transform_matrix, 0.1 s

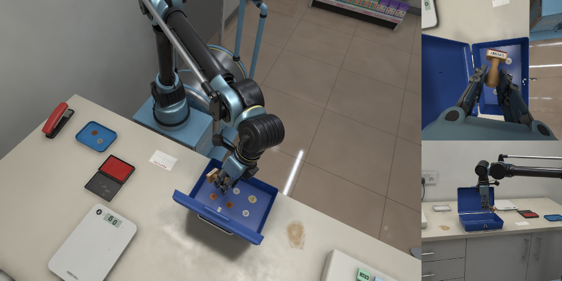R 643 491 1030, 16 -20 -97, -93 30 -21, 30. Camera 955 591 1753, -49 -24 -84, -47 88 2
matrix: -0.336 -0.929 0.157 0.643 -0.932 0.303 -0.199 0.491 0.137 -0.213 -0.967 1.030; gripper: 0.030

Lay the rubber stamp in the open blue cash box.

matrix: -0.119 -0.992 0.040 0.635 -0.937 0.099 -0.336 0.527 0.329 -0.078 -0.941 1.015; gripper: 0.019
